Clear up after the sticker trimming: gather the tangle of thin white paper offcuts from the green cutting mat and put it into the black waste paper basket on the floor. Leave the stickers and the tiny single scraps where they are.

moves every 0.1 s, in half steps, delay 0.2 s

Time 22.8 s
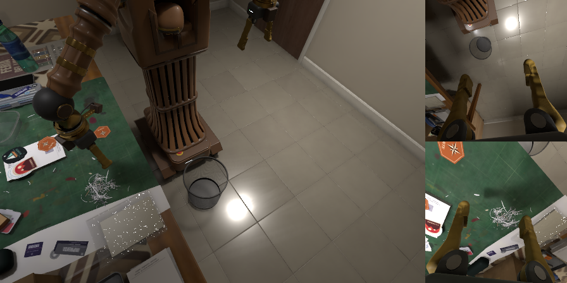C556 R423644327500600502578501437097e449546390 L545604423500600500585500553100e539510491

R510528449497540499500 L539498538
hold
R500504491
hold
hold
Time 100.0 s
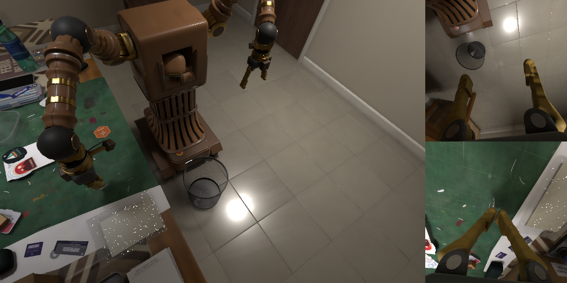C556 R426654311500600500553500415001e413581387 L555656432500600501585499553100e545563501

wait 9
Re508532474
Re497532473
Re480536469
Re468538466
Re460542465
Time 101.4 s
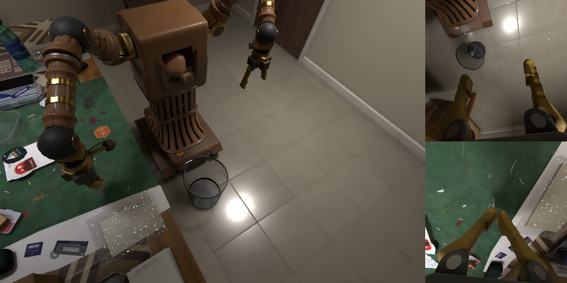C556 R427654311500600500553500415001e412581387 L555656432500600501585499553100e545563501

Re462544464
Re465548465
R498498505500500500500e469552464
Re473556464
Re478558464
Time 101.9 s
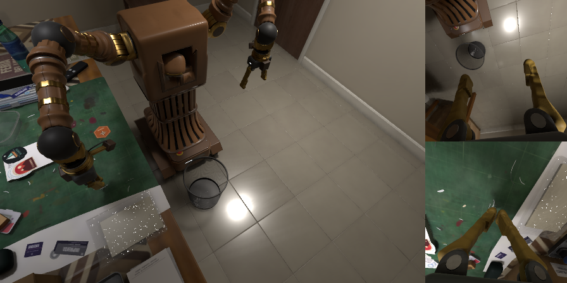C556 R427654311500600500553500415001e401584385 L555656432500600500585500553100e545563501

Re482560464
Re486562464
Re491562465
R495494504e500556470
R498476505497500499500e512534477
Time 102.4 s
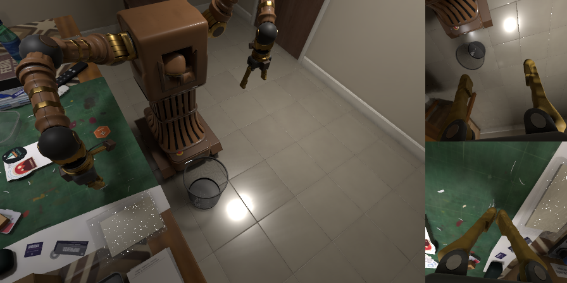C556 R427654311500600500553500415001e391592381 L555656432500600500585500553100e545563501

R501458508e523514488
R509436516495498498500
R517426523495498498500
R531422535495498498500
R549426546494498496500
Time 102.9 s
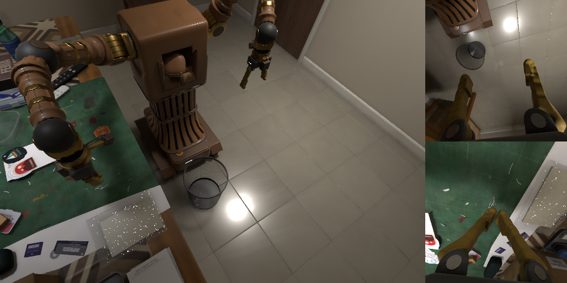C556 R427647312501600498553498415001e386595380 L555656432500600500585499553100e545563501

R569442561494494496500
R587462573495490493500e536478506
R600484583496488495500e538484503
R609500588496488495500e545488498
R613508592496488495500e555486495
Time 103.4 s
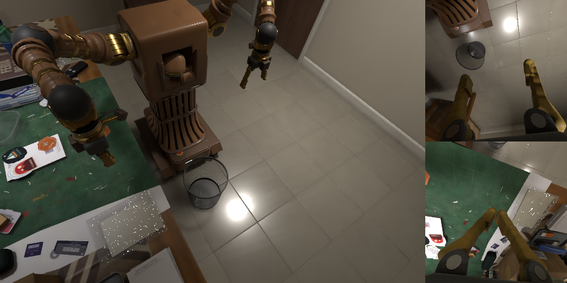C556 R440635322504600494556493418001e387587385 L555656432500600501585499553100e545563501

R614512594498490495500e562486497
R614512594498490495500e570486495
R613514592498490495500e579488496
R616514593498490495500e586488497
R615516591498490495500e591492497
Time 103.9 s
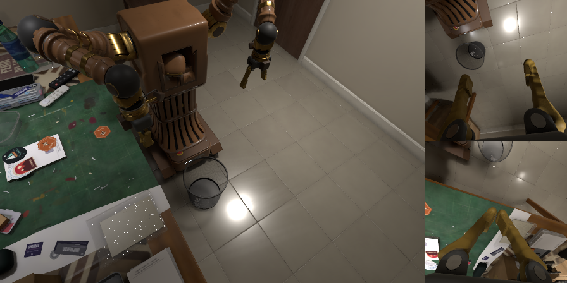C556 R463637339507599492562489423001e392583387 L555656432500600501585499553100e545563501

R616518593498490495500e596494499
R613524592498488495500e598500500
R609536589498488495500e602506499
R605552585498488495500e601514497
R598570579496488495500e600522493
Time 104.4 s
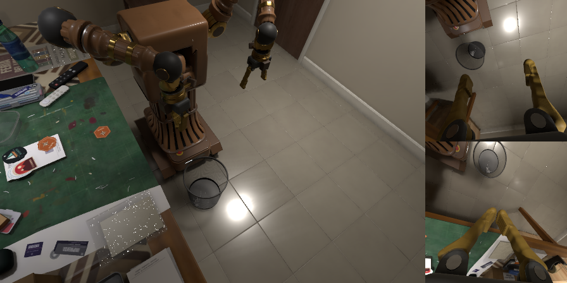C556 R486641357510599490567486428001e406578390 L555656432500600501585499553100e545563501

R587588569495490493500e594530489
R572608558493490490500e584538487
R557622545493492488500e576544484
R541632532493492488500e568550481
R525638522491494489500e566554477
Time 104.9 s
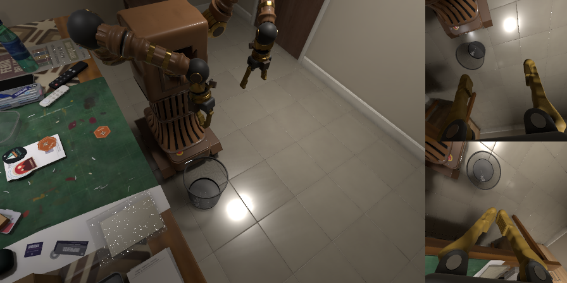C556 R505657371515598488572481433001e422579391 L555656432500600501585499553100e545562501

R515642513493494488500
R506644508493494490500
R502646505493494490500e572568484
R502646504491494491500e578574489
R500648504491494491500e586580497
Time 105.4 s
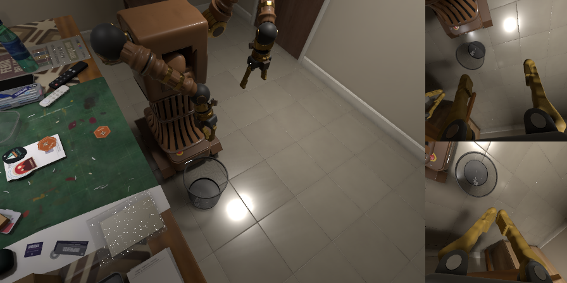C556 R510685375522596484573473437001e434585390 L555656432500600500585499553100e545562501

R498644505492494492500e584588498
R497638508495494493500e535626452
R501628506495494493500e470678402
R500628500493496490500e435716389
R499632494491498489500e434724415 Le512512473
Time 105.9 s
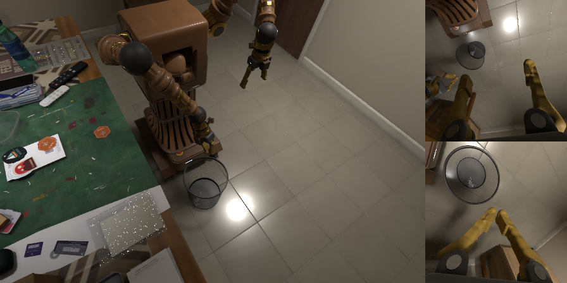C556 R511714376527594481574467442001e449598390 L555656432500600500585500553100e545563501

R497638493489500490500e451714454
R498644495489498490500e462704484
R496648495490498491500e468698507
R495648498491496491500e466692526
R495648498491496491500e467686545
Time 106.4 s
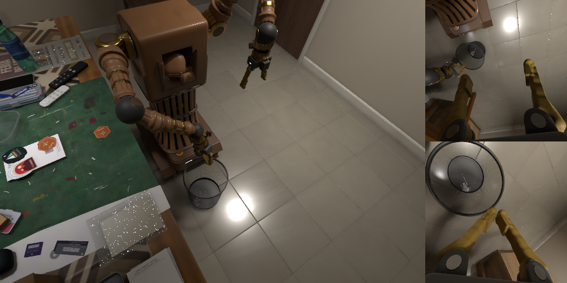C556 R512741376533592477573460445001e438637374 L555656432500600500585500553100e545563501

R495502502500500500500
hold
hold
R500504491
R500504491
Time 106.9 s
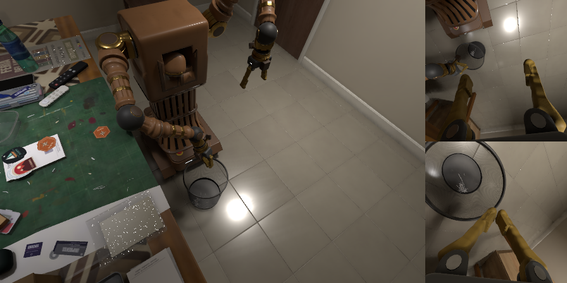C556 R513746376536590475573457447001e436649374 L555656433500600500585500553100e545563501

R497496503500500500500
R499490512
R501484513
R503482507
R503484507
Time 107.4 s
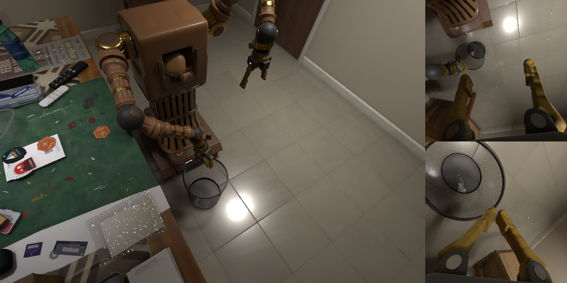C556 R514746376536590475573456447001e436648375 L555656432500600501585499553100e545563501

hold
hold
hold
hold
hold
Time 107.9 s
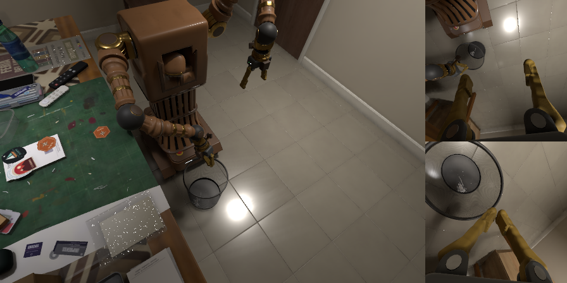C556 R514744377536590475573456447001e436647374 L555656432500600500585499553100e545563501

hold
hold
hold
hold
hold
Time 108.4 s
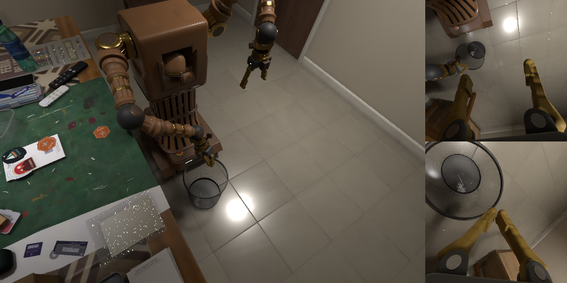C556 R514744377536590475573456447001e436647374 L555656432500600501585499553100e545563501

hold
hold
hold
R497500503
R492512512501498502500
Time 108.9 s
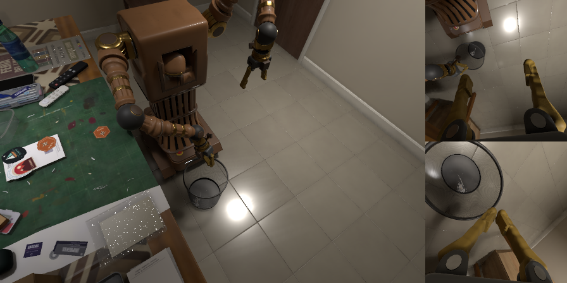C556 R514744377536590475573456447001e436647374 L555656432500600501585499553100e545563501

R480544529502492505500e524522514
R461592550506484515500e530546524
R450616550507480521500e550548535
R459600536508482523500e568522540
R474564516507488516500e585490543
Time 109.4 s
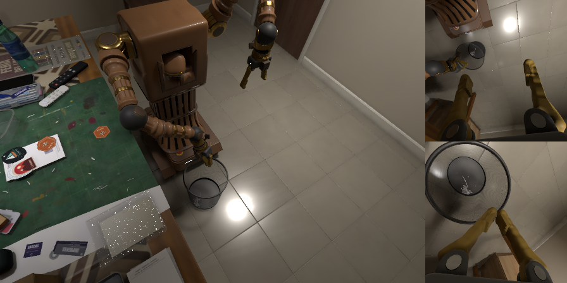C556 R511752381533592479577461450001e438649376 L555656432500600500585499553100e545563501

R489528500505494511500e594462548
R494512492502496510500e598456557
R496504486502498510500e600460567
R502498484501498508500e586472565
R506494484501500506500e560486552
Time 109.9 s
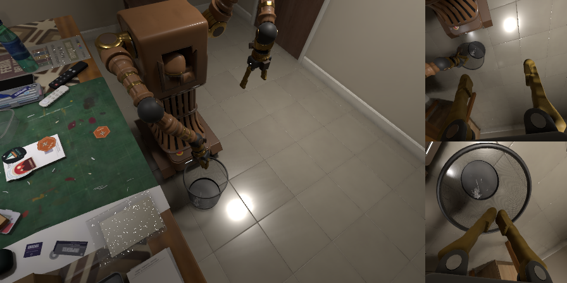C556 R508764383525596485585471455001e453647383 L555656432500600500585499553100e545563501

R510492487500498504500e534502533
R508494492e514514516
R505494496499498503500e499518503
R501496502501498502500e490524493
hold
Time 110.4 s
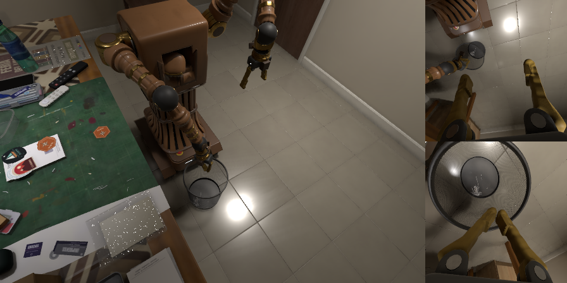C556 R511764379521597486586475455001e465641393 L555656432500600501585499553100e545563501

hold
hold
R494496507
hold
hold
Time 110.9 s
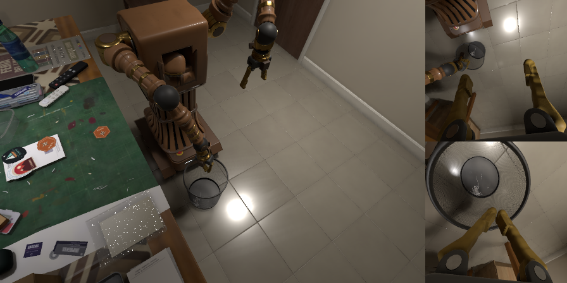C556 R511764378520597487586476456001e466641394 L555656432500600501585499553100e545563501

hold
hold
hold
R495498509
R499506507
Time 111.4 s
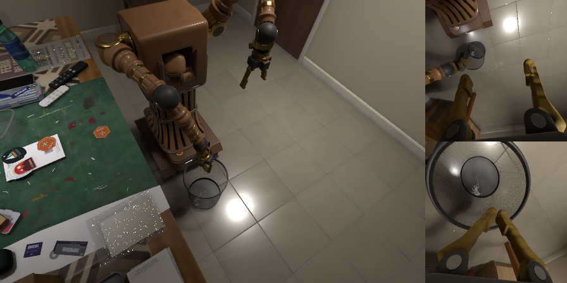C556 R511764378520597487586476456001e466641394 L555656432500600501585499553100e545563501

R505520507498502496500
R511540504498504495500
R515560504496504491500
R515576504496506491500
R511586504495508489500
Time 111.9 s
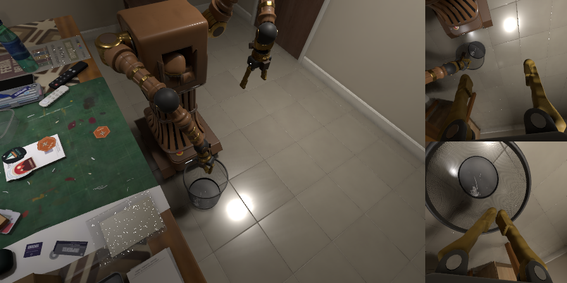C556 R513768378521597486585475455001e466645394 L555656432500600500585499553100e545563501

R500590504495510489500
R489590505493510490500
R480582509492510492500
R472570510493510494500
R470554511494508496500
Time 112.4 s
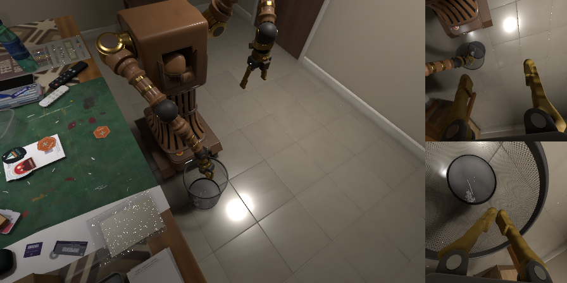C556 R515787377526595483581469451001e463666400 L555656432500600500585499553100e545563501

R472536510495506498500
R478516510
hold
hold
hold
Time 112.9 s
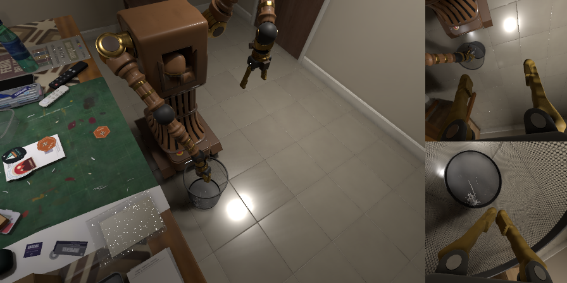C556 R512797378527594479578466448001e457681407 L555656432500600500585499553100e545563501

hold
hold
R490488511497500499540
R490488511499500498540
R491488509500500500540
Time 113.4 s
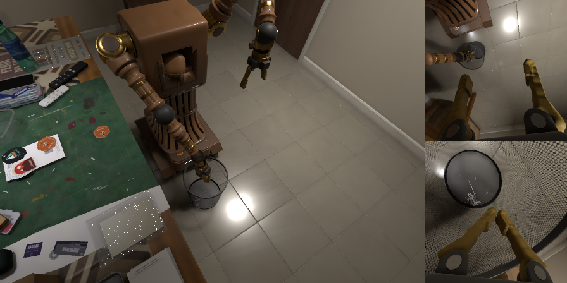C556 R512798378527594478578466448001e457682408 L555656432500600501585499553100e545563501

R490488507500500500540
R488488507500500500528
hold
hold
hold
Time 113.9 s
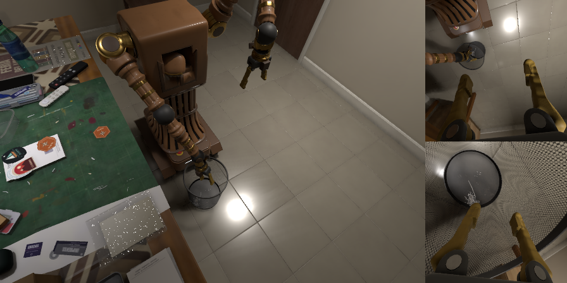C556 R512798378527594478578465448060e457682408 L555656432500600501585499553100e545563501

hold
hold
hold
hold
hold
